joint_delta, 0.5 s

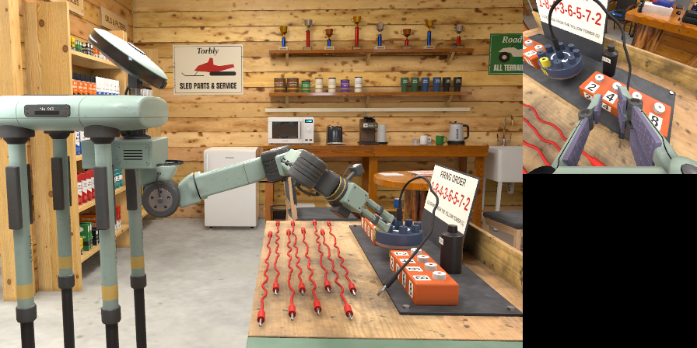R joints -7 106 88 92 -51 -109 74, 819 -260 171, 75 37 -55, 49 -87 8, 24. Torso joints 567. Base. Camera 563 -1467 432, -3 99 -12, 100 3 0

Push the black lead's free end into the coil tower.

R645487479161269500371500
